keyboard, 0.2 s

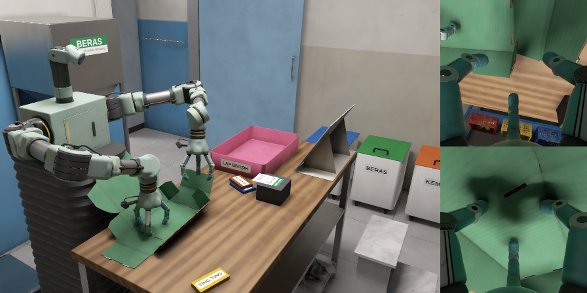R -247 797 1183, 0 100 1, -2 -1 100, 81, tips 0 -47 147, 42 24 146, -43 25 146. L -85 675 1346, 0 98 -21, -1 21 98, 83, tips 0 53 147, 41 -24 146, -41 -24 146. Base. Camera 1664, 0 38 93, 100 -1 0

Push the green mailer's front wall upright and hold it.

R> z13 middle 0 -1 0 L> a5 f10 s42 i2 l1 z5 thumb 0 -3 0 index 1 -1 1 middle -2 0 1
